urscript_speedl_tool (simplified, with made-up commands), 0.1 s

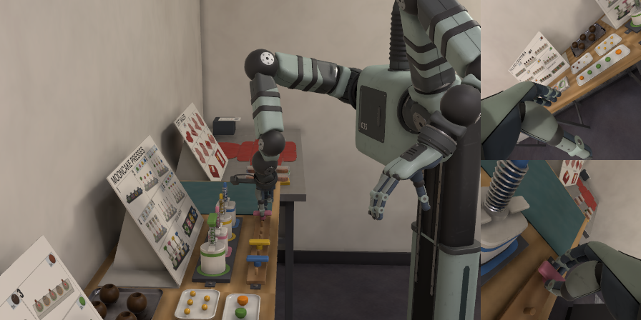R 55 595 1604, 0 100 0, 9 0 100, 15, tips 13 25 105, 20 53 106, 6 53 105, -8 34 52. L 270 352 954, 0 100 0, 97 0 25, 81, tips 13 10 103, 18 -89 104, 3 -89 105, -11 -90 102. Base. Camera 625, 0 26 96, 100 2 0

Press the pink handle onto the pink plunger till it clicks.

right: speedl(in_tool([0.017, -0.043, -0.111, 0.00, 0.00, -0.26]), a=5)
right: rq_move(254)
right: set_thumb([0.000, 0.000, 0.000])
right: set_index([0.000, 0.000, 0.000])
right: set_middle([0.000, 0.000, 0.000])
right: set_ring([0.000, 0.000, 0.000])
left: speedl(in_tool([0.000, 0.000, 0.000, 0.00, 0.00, 0.00]), a=5)
left: rq_move(0)
left: set_thumb([0.000, 0.000, 0.000])
left: set_index([0.000, 0.000, 0.000])
left: set_middle([0.000, 0.000, 0.000])
left: set_ring([0.000, 0.000, 0.000])
set_base([0.000, 0.000, 0.00])
